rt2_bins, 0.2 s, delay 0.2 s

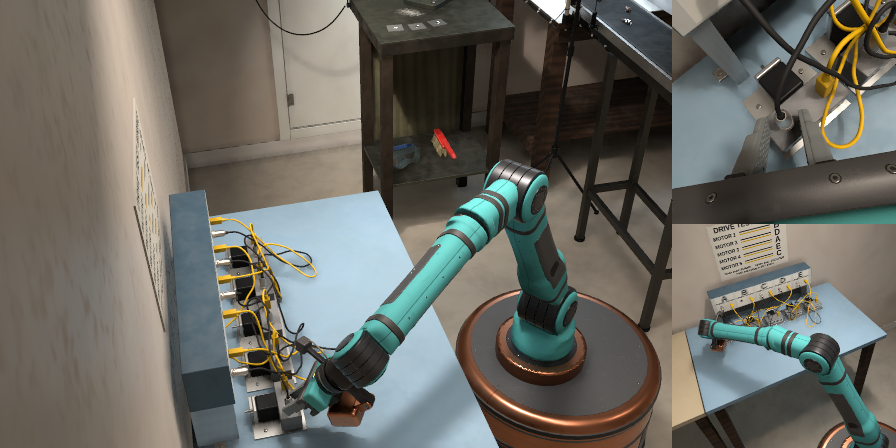R 880 337 66, 54 -39 -75, -59 -81 0, 31. Base. Camera 1072 1379 1283, -23 -77 -59, -95 31 -4

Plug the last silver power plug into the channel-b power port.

0 124 131 140 132 127 130 182 128 128 128
